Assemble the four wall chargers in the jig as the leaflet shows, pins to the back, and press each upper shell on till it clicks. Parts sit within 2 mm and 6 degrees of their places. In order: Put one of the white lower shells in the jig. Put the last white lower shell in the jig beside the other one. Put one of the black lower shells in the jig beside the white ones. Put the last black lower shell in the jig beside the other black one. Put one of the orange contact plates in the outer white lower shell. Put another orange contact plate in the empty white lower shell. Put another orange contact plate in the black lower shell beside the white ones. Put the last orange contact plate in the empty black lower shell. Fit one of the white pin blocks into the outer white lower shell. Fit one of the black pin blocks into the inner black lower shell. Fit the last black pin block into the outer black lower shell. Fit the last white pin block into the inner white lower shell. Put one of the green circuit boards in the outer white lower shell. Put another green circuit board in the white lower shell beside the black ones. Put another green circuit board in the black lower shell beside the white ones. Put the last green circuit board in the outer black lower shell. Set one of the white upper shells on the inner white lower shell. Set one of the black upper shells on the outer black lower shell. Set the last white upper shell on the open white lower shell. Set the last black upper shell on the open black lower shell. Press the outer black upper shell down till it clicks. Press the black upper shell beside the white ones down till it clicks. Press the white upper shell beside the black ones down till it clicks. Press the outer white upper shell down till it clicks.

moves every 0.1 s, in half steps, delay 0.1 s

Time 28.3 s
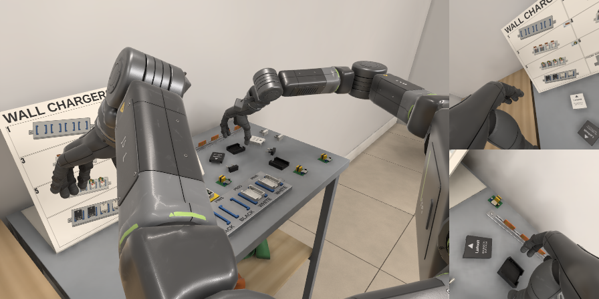C529 R510622486507599507427500568066t514506624i524587626m506588625r490540566l479539560e603572484 L453583355500600500591500458096t515512623i521394624m504394625r487393622l472396602e499557272

hold
R501502504500518500500
R500504510500534500500
R499502508502530499500
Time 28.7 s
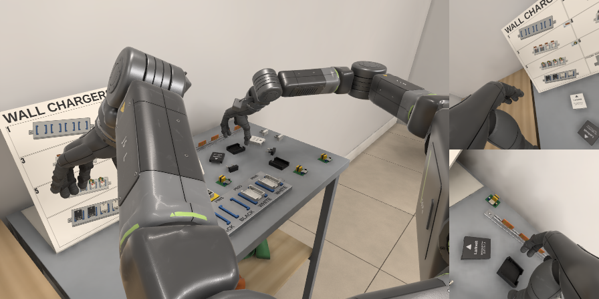C529 R510623487508599506434500575066t514506624i524587626m506588625r490540566l479539560e600573484 L453583355500600500591500458096t515512623i521394624m504394625r487393622l472396602e499557272

hold
R502498499
hold
hold
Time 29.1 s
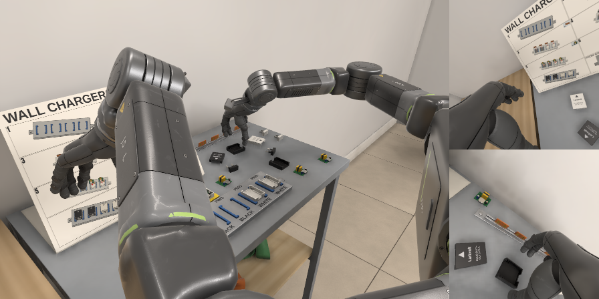C529 R510623487509599507439500579066t514506624i524587626m506588625r490540566l479539560e599573483 L453583355500600500591500458096t515512623i521394624m504394625r487393622l472396602e499557272

hold
R502518499t501503500i500498500m500497500
R502536499t501505500i500496500m500495500
R502542499m500495500e497512500
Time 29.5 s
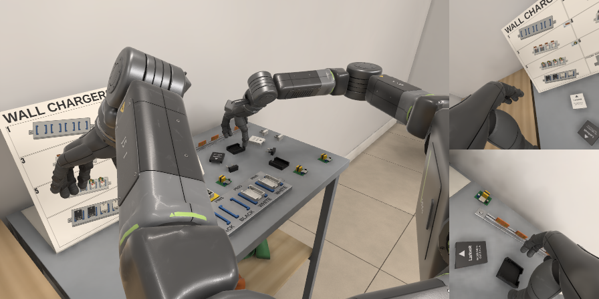C529 R510626487509599507439500579062t515508624i524586626m506585625r490540566l479539560e599574483 L453583355500600500591500458096t515512623i521394624m504394625r487393622l472396602e499557272

R500528500t500505500i500496500m500495500e497506500
R502514499t500504500i500496500m500495500
Rt500504500i500495500m500495500
Rt500504500i500495500m500495500
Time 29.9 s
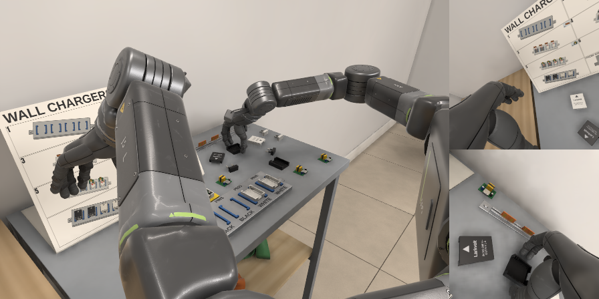C529 R510631487509599507439500579051t515514624i524580626m506579625r490540566l479539560e598575483 L453583355500600500591500458096t515512623i521394624m504394625r487393622l472396602e498557272

Rt500504500i500495500m500495500
Rt500504500i500495500m500495500
Rt500504500i500494500m500495500
Rt500504500i500494500m500495500
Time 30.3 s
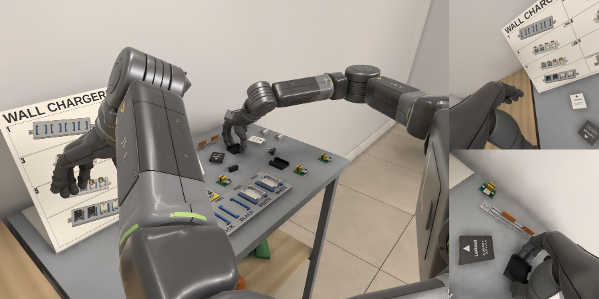C529 R510631487509599507439500579040t515518624i524574626m506573625r490540566l479539560e599575483 L453583355500600500591500458096t515512623i521394624m504394625r487393622l472396602e498557272

Rt500504500i500494500m500495500
Rt500499500i500497500m501500500
Rt500505499i500498499m500499499
Rt500510499i499497499m500497499r500501498l500500498
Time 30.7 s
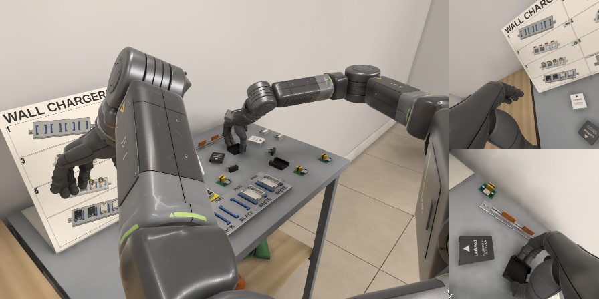C529 R510631487509599507439500579038t515518624i524570626m506571625r490540566l479539560e599575483 L453583355500600500591500458096t515512623i521394624m504394625r487393622l472396602e498557272

Rt501513498i499495499m500495498r500500497l501500497
Rm500494498r500500497
Rt501512498i500492499m500493498r500500497l501500497
Rr500500497
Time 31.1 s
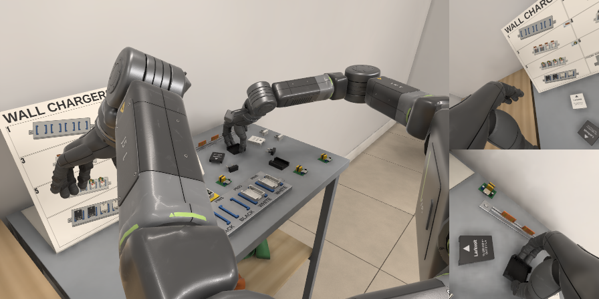C529 R510631487509599507439500579035t515520624i524571626m506571625r490540563l479539557e599575483 L453583355500600500591500458096t515512623i521394624m504394625r487393622l472396602e498557272

R502490499r500500497l500500498
R502476499r500500497l500500498
R500454490501506502500
R500432468501518502500r500501497l500501498
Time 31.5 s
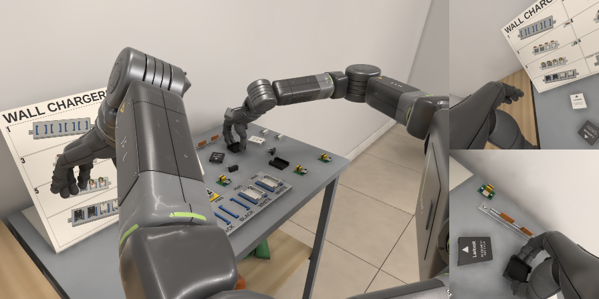C529 R510628487509599507439500579035t515520624i524570626m507570625r491540559l479539554e599575483 L453583355500600500591500458096t515512623i521394624m504394625r487393622l472396602e498557272

R498428438501534502500
R495446406501546502500e424472473
R493472387503554500500r499501499l500501499e406478461
R493490380504560499500e394470448
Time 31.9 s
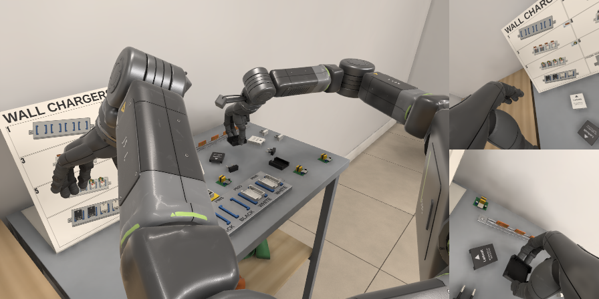C529 R509617472508600505463498593035t515520624i524570626m507570625r490541557l479540552e587569479 L453583355500600500591500458096t515512623i521394624m504394625r487393622l472396602e498557272

R494496381504564499500e392460434
R497498385504566499500r500501499l500501499e393448422
R496498387504566499500e401446413
R497498389504566499500e407450404
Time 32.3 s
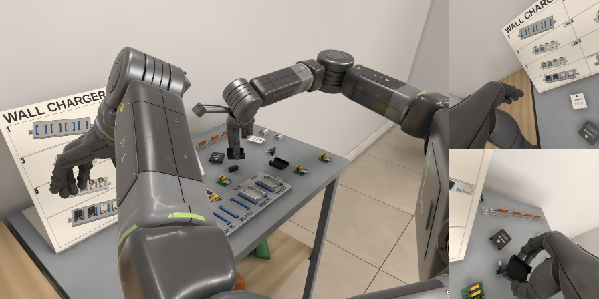C529 R508617450510599504505496600035t515520624i524570626m507570625r490542556l478541551e567561465 L453583355500600500591500458096t515512623i521394624m504394625r487393622l472396602e498557272

R496498387504566499500e413454395
R495498386504564499500e424456390
R496500383503560498500e435464387
R494500381503556498500e441478385
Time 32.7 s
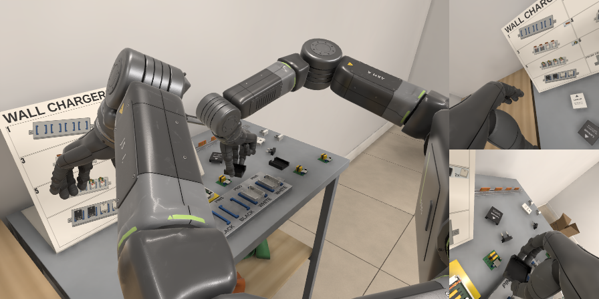C529 R507617427512599503546492589035t515520624i524570626m507570625r490542556l478542551e552552445 L452583355500600500591500458096t515512623i521394624m504394625r487393622l472396602e498557272

R497506392502546499500e451494400
R498516414502534499500e468510427 Le499494498
R501518443500522500500t502513498i498493498r500501500e478518455
R503510473e487510475
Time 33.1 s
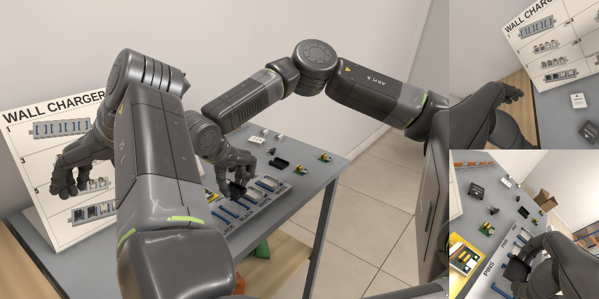C529 R506619410513599501566490574035t515520625i524570626m507570625r490542556l478542551e545552429 L452583354500600501591500458096t515512623i521394624m504394625r487393622l472396602e499556272

Re495506493
hold
L503496500
hold
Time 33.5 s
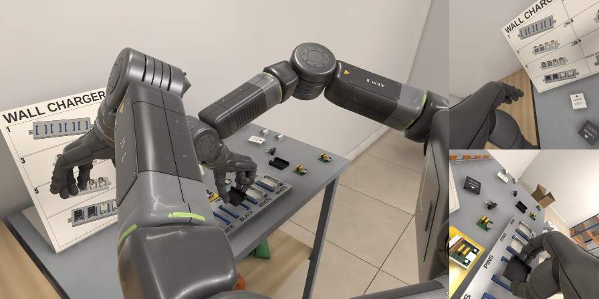C529 R506620409513599501567490573035t516520625i523570626m507570625r490543556l478542551e545553429 L453583355500600501591500458096t515512623i521394624m504394625r487393622l472396602e499557272

hold
hold
R504500502
hold
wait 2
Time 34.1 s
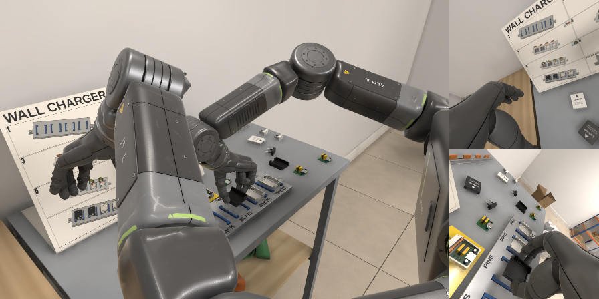C529 R506620409513599501567490574035t516520625i523570626m507570625r490543556l478542551e545553429 L453583355500600500591500458096t515512623i521394624m504394625r487393622l472396602e499557272

R504512502497498500500
R502528503497496500500e495532511
R505532504e494538512
R505522504e497528510
R504510502t500513497m500495499
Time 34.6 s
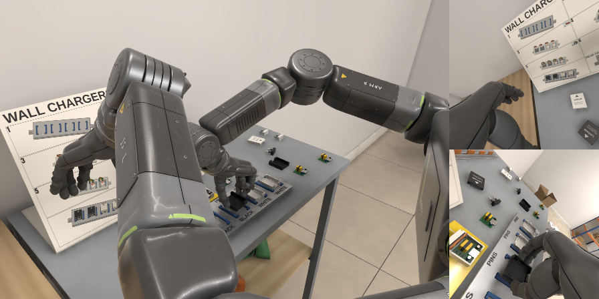C529 R506624409514599500566491575035t516520625i523570626m507570625r490543556l478542551e544557431 L453583355500600500591500458096t515512623i521394624m504394625r487393622l472396602e499557272

R503506500
R502502499
R500500500500500503500
R501500502495500506500
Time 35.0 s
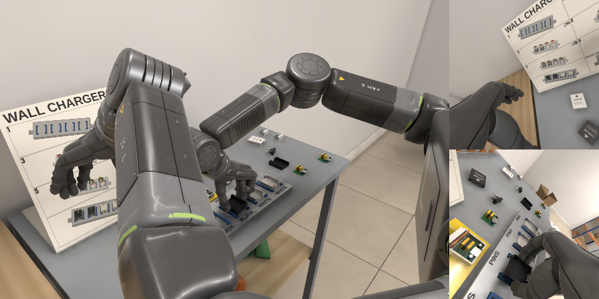C529 R506626409514599500566491575035t515520624i523570626m507570625r490543556l478542551e544559431 L453583355500600501591500458096t515512623i521394624m504394625r487393622l472396602e499557272

R505500504490500510500e511484519
R506502505490500510500
R505500504493500507500e510480510
hold
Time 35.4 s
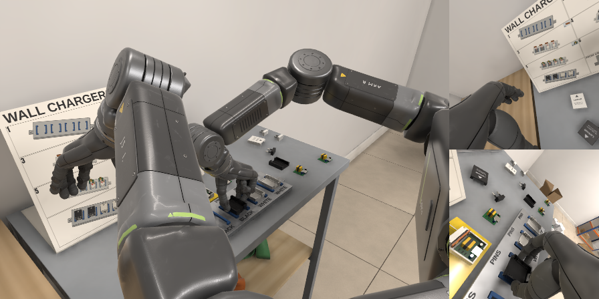C529 R506627409509600495566498575035t515520624i523570626m507570626r490543556l478542551e546556434 L453583355500600501591500458096t515512623i521394624m504394625r487393622l472396602e499556272

R503498500
hold
hold
Rt501509499i500495499m499495499
R503500500t500503500i500498500m500498500e499492491
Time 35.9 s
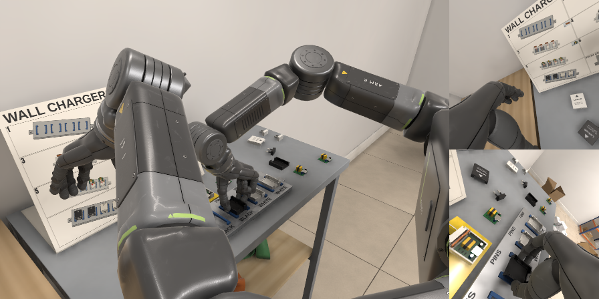C529 R506627409507600494566500575035t515520624i523570626m507570626r490543556l478542551e546555435 L453583355500600501591500458096t515512623i521394624m504394625r487393622l472396602e499557272

Rt500499500i500501500m500501500e499486488
Rt500499500
R503500500t500498500i500502500m500502500
R501496502t500498500i500503500m500503500
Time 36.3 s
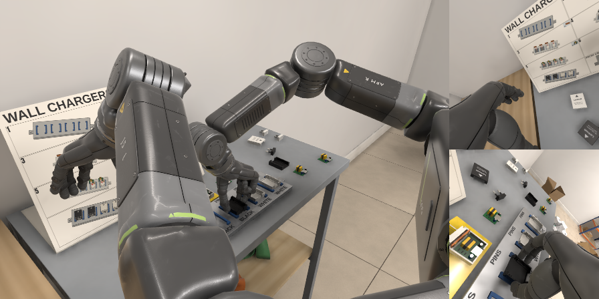C529 R506627409507600494566500575038t515518624i523572626m506572626r490543556l478542551e546553433 L453583355500600500591500458096t515512623i521394624m504394625r487393622l472396602e499557272

R503482500t500495500i500507500m500507500r500499501l500499501e504484495
R506464505t500490500i500512500m500512500r500500503
R522450531t500489500i500513500m500513500r500499504l501498505
R541450562501500502500t500493500r500498507l501499504e544442545
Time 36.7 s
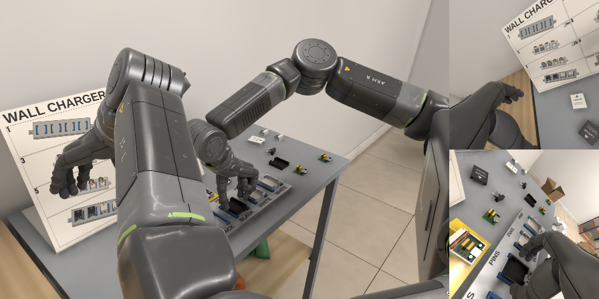C529 R507623410507600494566500575056t515511624i524582626m507581626r490542558l478541552e548549435 L453583355500600501591500458096t515512623i521394624m504394625r487393622l472396602e499557272

R560464592502502503500m500504499l501498504e561438565
R571482607503502505500r500499505l500500504e571454580
R577494615505502504500r500500502l500500504e575476589
R575498616505502504500r500500502l500500502e580484585
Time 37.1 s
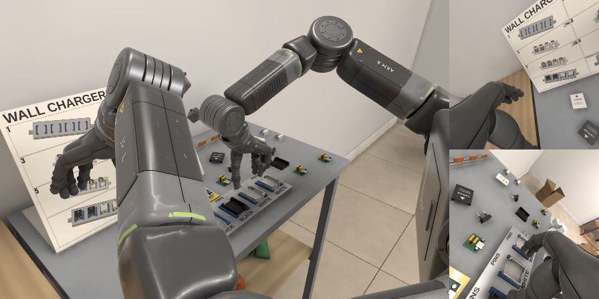C529 R518618428504600495567501575067t515506624i524588626m507588625r490540565l479539558e562539450 L453583355500600501591500458096t515512623i521394624m504394625r487393622l472396602e499557272

R575496616505502504500l500500501e586486579
R577498615505502504500e593490576
R575502613505502504500e595506575
R572508608
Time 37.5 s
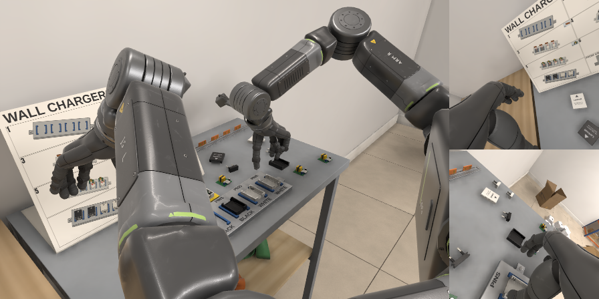C529 R530617447502600498567500574067t515506624i524588626m507588625r490540566l478539559e575537461 L453583355500600501591500458096t515512623i521394624m504394625r487393622l472396602e499557272

R556518586504502502500
R539526558
R521520527
hold
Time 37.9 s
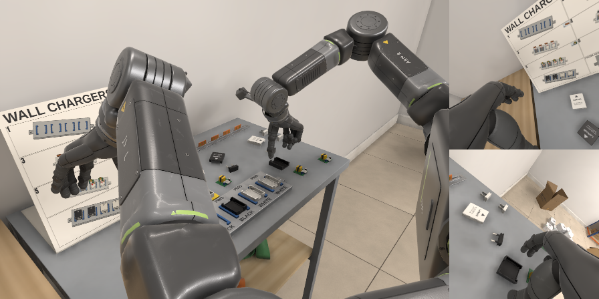C529 R541621465500600500568500573067t515506624i524588626m507588625r490540566l478539559e589541472 L453583355500600500591500458096t515512623i521394624m504394625r487393622l472396602e499557272

R502498499
hold
hold
hold
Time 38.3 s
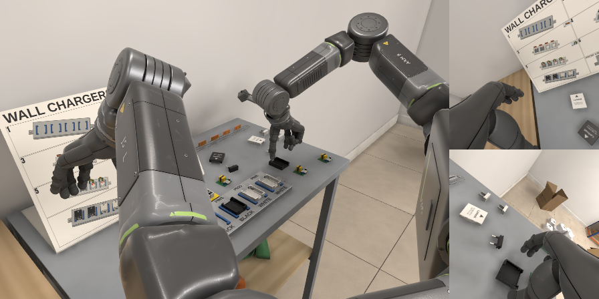C529 R542622466500600500568500573067t515506624i524588626m507588625r490540566l478539559e590541473 L453583355500600500591500458096t515512623i521394624m504394625r487393622l472396602e499557272

hold
R499498498
hold
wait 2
R503522500t500503500i500499500m500497500
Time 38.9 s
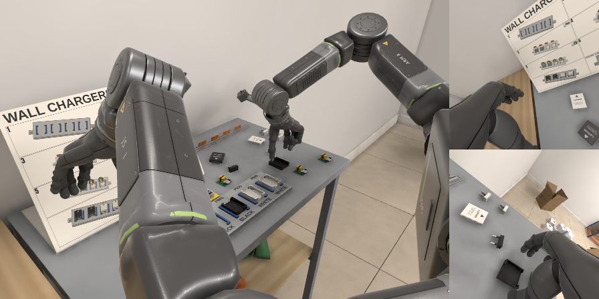C529 R542622466500600500568500573067t515506624i524588626m507588625r490540566l478539559e590541473 L453583355500600500591500458096t515512623i521394624m504394625r487393622l472396602e499557272

R504542499t500505500i500497500m500495500
R504548499t500505500m500495500
R502532499t500505500i500497500m500495500
R502516499t500504500i500496500m500495500
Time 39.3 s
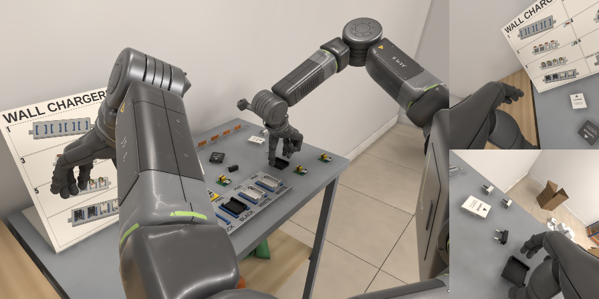C529 R542629466500600500568500573058t515510624i523585626m507583625r490540566l478539559e588544473 L453583355500600500591500458096t515512623i521394624m504394625r487393622l472396602e499557272

Rt500504500i500496500m500495500
Rt500504500i500496500m500495500
Rt500504500i500496500m500495500
Rt500504500i500495500m500495500
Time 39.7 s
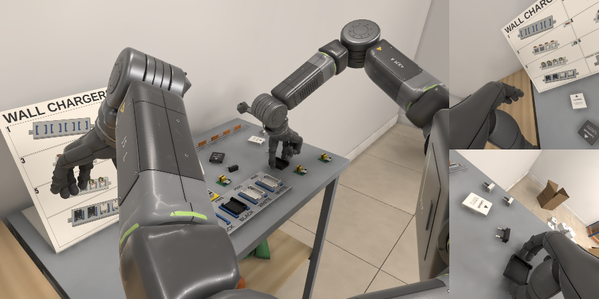C529 R542631466500600500568500573048t515515624i523581626m506577625r490540566l478539559e587546473 L453583355500600500591500458096t515512623i521394624m504394625r487393622l472396602e499557272

Rt500504500i500495500m500495500
Rt500504500i500494500m500495500
Rt500504500i500494500m500495500
Rt500499500i500494500m500501500
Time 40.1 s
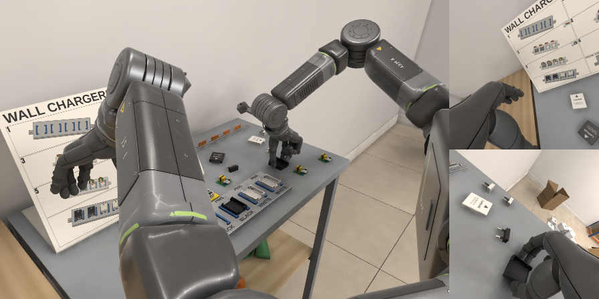C529 R542631466500600500568500573039t515519625i523574626m506571625r490540566l478539559e587546473 L453583355500600500591500458096t515512623i521394624m504394625r487393622l472396602e499557272

Ri500494500m500501500
Rt500502500i500498500m500499500
Rt500509499i500498499m500496499r500500499l501500499
Rt501514498i500497499m500494499r500500497l501500497
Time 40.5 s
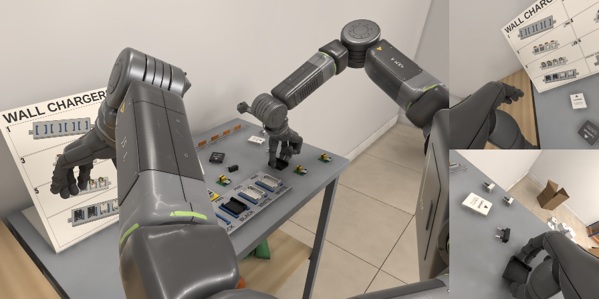C529 R542631466500600500568500573038t515517625i524570626m506571625r490540566l478539559e587546473 L453583355500600500591500458096t515512623i521394624m504394625r487393622l472396602e499557272

Rt501514497i499494498m500494498
R502494499r500500497l501500497
R502482499t501512498i499493499m499493498r500500497l501500498
R500464497500494500500l500500498
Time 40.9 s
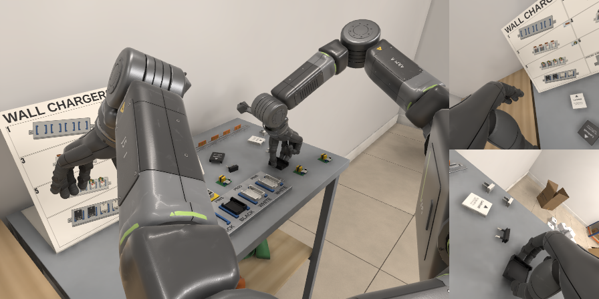C529 R542630466500600500568500573035t515520624i523570625m507570625r490540563l479539556e587546473 L453583355500600500591500458096t515512623i521394624m504394625r487393622l472396602e499557272

R492442486500476500500r500500497l500500498
R481432469500454500500e508460484
R468442452502436499500t501513498r500500497l500501498e495458476
R458462437503424500500e483466473
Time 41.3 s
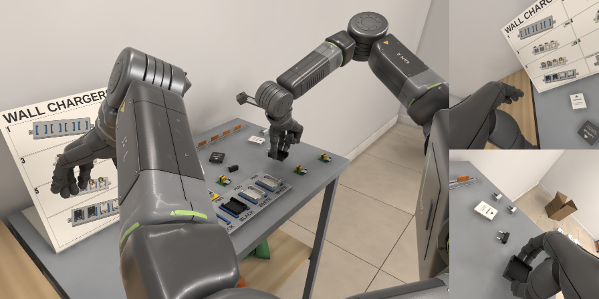C529 R540620462500600500552500585035t515519624i523570626m506570625r491540559l479539554e589541472 L453583355500600500591500458096t515512623i521394624m504394625r487393622l472396602e499557272

R453482430503420500500e475480476
R454492432503418500500r499501499l500501499e479486481
R458498434503416500500
R462498436503414500500e495514506
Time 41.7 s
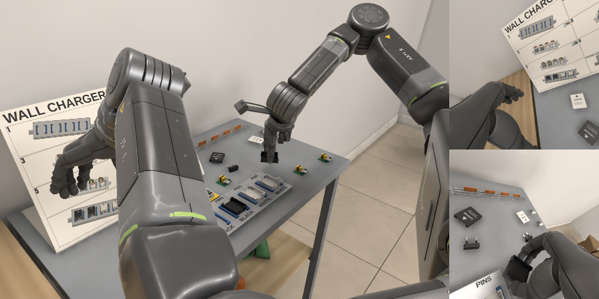C529 R531617449500600502501498600035t515520624i523570626m506570625r490540558l479541552e586535467 L453583355500600500591500458096t515512623i521394624m504394625r487393622l472396602e499557272

R460498437501412502500r500501499l500501499
R463498441501414502500
R462498443500414503500
R464498442500412503500r500502499e518510514
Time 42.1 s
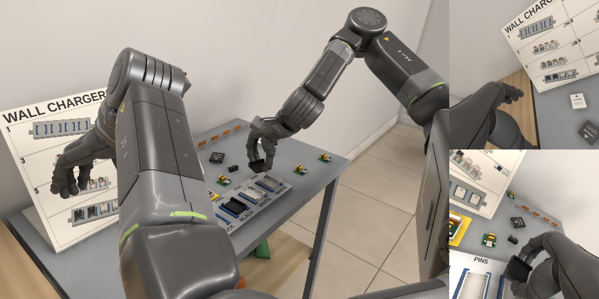C529 R523617437498600504445496584035t515520624i523570626m506570625r490541557l478542551e585538468 L453583355500600500591500458096t515512623i521394624m504394625r487393622l472396602e499557272

R462498443500412503500e519512516
R464500442501412504500e516514516
R462500443499412506500e512520514
R461498442498414504500e508514511
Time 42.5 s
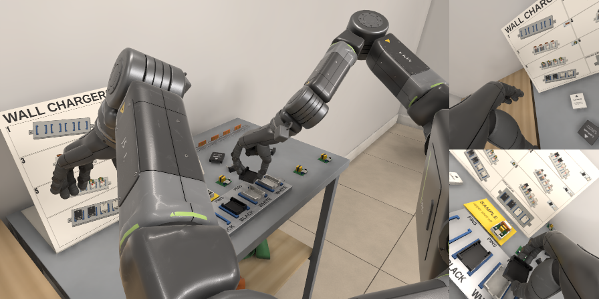C529 R515617426495600503408494539035t515520624i523570626m506570625r490543556l478542551e588540471 L453583355500600500591500458096t515512623i521394624m504394625r487393622l472396602e499557272

R460498443498414504500e499512506
R457498440498416504500
R460498440497420502500
R460498440497426502500
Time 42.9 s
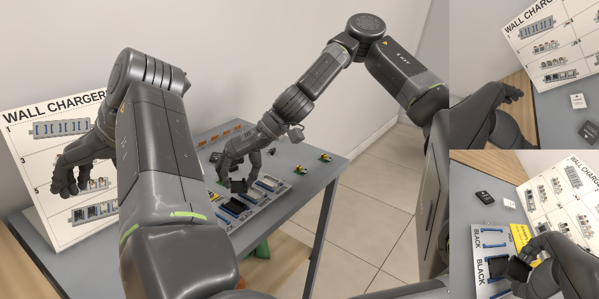C529 R506617412494600499403493476035t515520624i523570626m506570625r490543556l478542551e585541470 L453583355500600500591500458096t515512623i521394624m504394625r487393622l472396602e499557272

R457498440497430502500
R452500436497432502500e441562493
R457508440495440503500e442582497
R465518451497452502500e447582494
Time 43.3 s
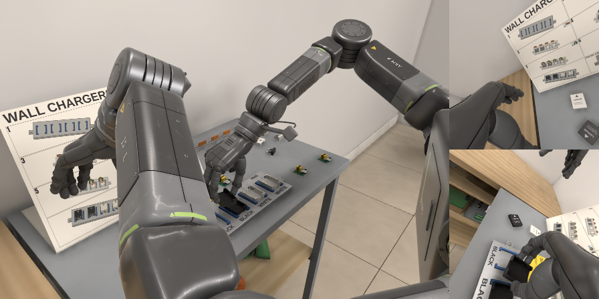C529 R497617400494600494423492436035t515520624i523570626m506570625r490543556l478542551e575550468 L453583355500600500591500458096t515512623i521394624m504394625r487393622l472396602e499557272

R480516468498470504500e464552491
Re482530496
R500500497498496501500
hold
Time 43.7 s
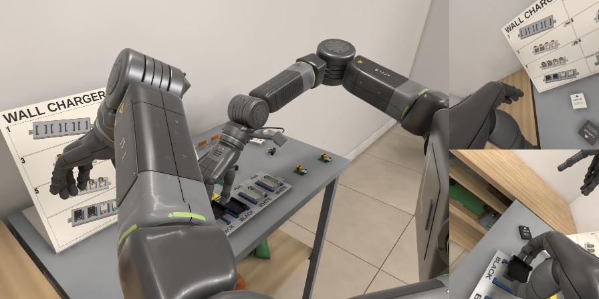C529 R494620395494600493433491427035t515520624i523570626m506570625r490543556l478542551e570556467 L453583355500600500591500458096t515512623i521394624m504394625r487393622l472396602e499557272

hold
hold
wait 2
R504498502
hold
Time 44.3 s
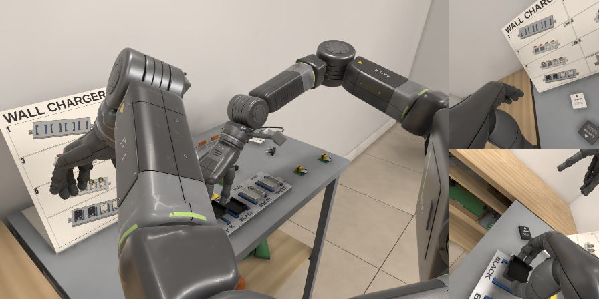C529 R494620396494600492433490427035t515520624i523570626m506570625r490543556l478542551e570557467 L453583355500600500591500458096t515512623i521394624m504394625r487393622l472396602e499557272

R502498503
hold
hold
hold
R502514499
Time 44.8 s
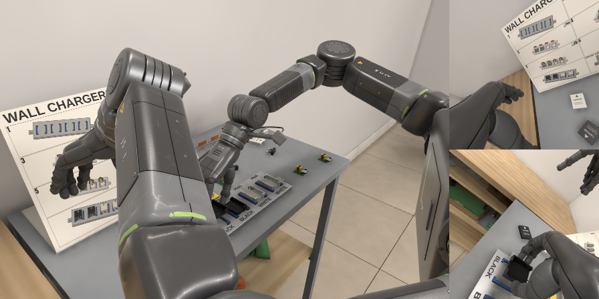C529 R494620396494600492433490427035t515520624i523570626m506570625r490543556l478542551e570557467 L453583355500600500591500458096t515512623i521394624m504394625r487393622l472396602e499557272

R502530499503498500500
R500534497e489514495
R500522497500498500500e492508496
R502510499
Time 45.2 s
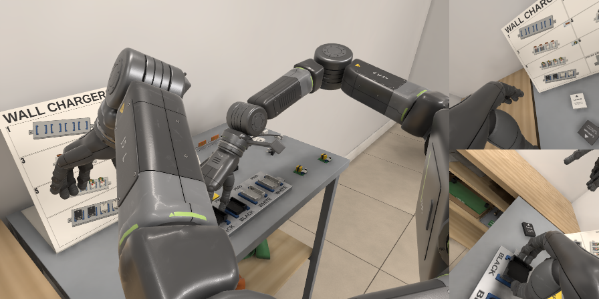C529 R494625396494600493433491426035t515520624i523570626m506570625r490543556l478542551e569559466 L453583355500600500591500458096t515512623i521394624m504394625r487393622l472396602e499557272

R503506500
R504502502
R505500504502500499500
R503500500507500495500
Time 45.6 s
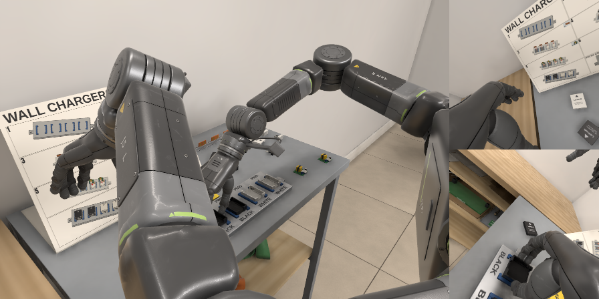C529 R494626396495600493434491426035t515520624i523570626m506570625r490543556l478542551e569560467 L453583355500600500591500458096t515512623i521394624m504394625r487393622l472396602e499557272

R500500497511500492500
R499502496511500492500
hold
R502500499502500496500
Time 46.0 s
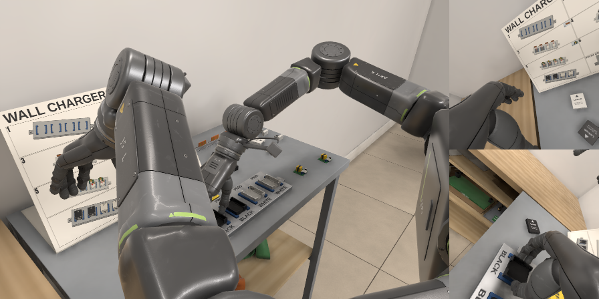C529 R494627395499600499433498425035t515520624i523570626m506570625r490543556l478542551e567558464 L453583355500600500591500458096t515512623i521394624m504394625r487393622l472396602e499557272

hold
hold
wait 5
Rt500506499i500496499m500497499
R503500500t500501500i500499500m500499500
